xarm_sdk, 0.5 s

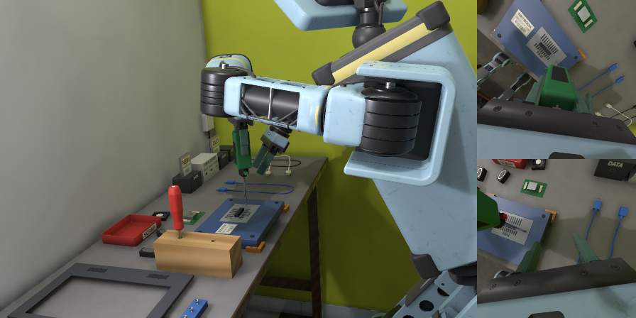R 470 -239 111, 48 29 -82, 52 -85 0, 63. L 473 -127 201, 0 1 -100, 59 -81 -1, 42. Base. Camera 7 1003 520, 38 -89 -27, -93 -37 -9
right.set_servo_cartesian([469.6, -239.0, 110.9, 179.7, -34.5, 31.8])
right.set_gripper_position(489)
left.set_servo_cartesian([472.7, -127.5, 201.2, -179.6, -0.5, 35.9])
left.set_gripper_position(323)
base.move(0.0, 0.0, 0.0)

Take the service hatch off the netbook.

right.set_servo_cartesian([468.4, -219.2, 107.1, 179.9, -34.3, 28.4])
left.set_servo_cartesian([466.7, -95.3, 245.6, -179.5, -0.2, 33.0])
left.set_gripper_position(246)
